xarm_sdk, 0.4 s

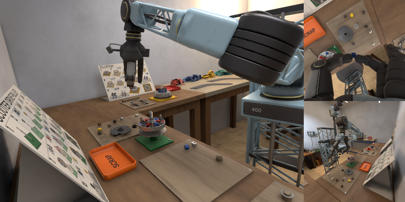R 515 -431 199, 5 -20 -98, -68 -73 11, 5, tips 0 -17 159, 30 99 175, 0 11 160, -30 97 175. Base. Camera 950 187 321, -64 -73 -26, -73 67 -9
arm.set_servo_cartesian([514.9, -430.8, 198.8, 173.5, -9.8, -41.9])
arm.set_gripper_position(29)
arm.move_thumb(0.0, -17.4, 158.6)
arm.move_index(30.3, 98.6, 175.0)
arm.move_middle(0.0, 11.2, 160.2)
arm.move_ring(-30.3, 97.5, 174.9)
base.move(0.0, 0.0, 0.0)

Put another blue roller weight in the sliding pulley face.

arm.set_servo_cartesian([550.9, -331.0, 187.9, 173.6, -16.5, -36.6])
arm.set_gripper_position(0)
arm.move_thumb(0.0, -11.9, 155.4)
arm.move_index(30.3, 97.1, 175.8)
arm.move_middle(0.0, 2.9, 155.4)
arm.move_ring(-30.3, 94.2, 176.5)
